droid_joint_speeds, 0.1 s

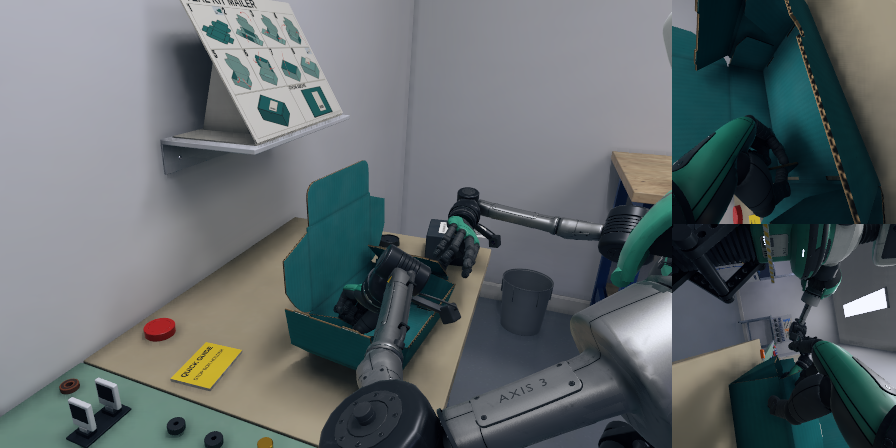R joints 43 33 -29 67 120 -101 -133, 478 -138 82, 15 78 -60, -76 48 44, 92, tips 18 27 125, 24 122 116, 4 147 109, -12 68 119, -28 70 109. L joints 54 43 -68 110 31 -66 2, 515 112 23, 32 38 -87, -60 79 13, 0, tips 11 -35 108, 20 -48 107, 6 -46 63, -10 -43 55, -22 -42 51. Torso joints 291. Base. Camera 66 636 521, 63 -69 -37, -74 -68 1

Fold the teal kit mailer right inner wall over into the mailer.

[-0.16, 0.12, 0.06, 0.40, -0.19, 0.32, -0.09, 0.04, 0.000, 0.000, 0.000, 0.000, 0.000, 0.000, 0.000, 0.000, 0.000, -0.013, -0.010, 0.006, 0.000, 0.000, 0.000, 0.00, -0.01, 0.00, -0.01, 0.00, 0.00, -0.01, 1.00, 0.000, 0.000, 0.000, 0.000, 0.000, 0.000, 0.000, 0.000, 0.000, 0.000, 0.000, 0.000, 0.000, 0.000, 0.000, 0.000, 0.000, 0.000, 0.00]
